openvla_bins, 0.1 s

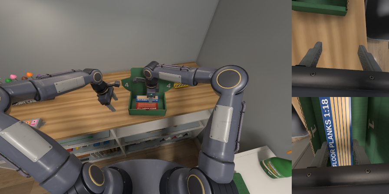R 30 9 734, -1 63 78, 3 -78 63, 44. L -187 43 692, 26 62 74, -1 77 -64, 71. Base. Head 0 50. Camera 673, 0 -64 -77

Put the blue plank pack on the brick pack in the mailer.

128 136 138 128 128 128 96 128 128 128 128 128 128 165 128 128 128 128 128
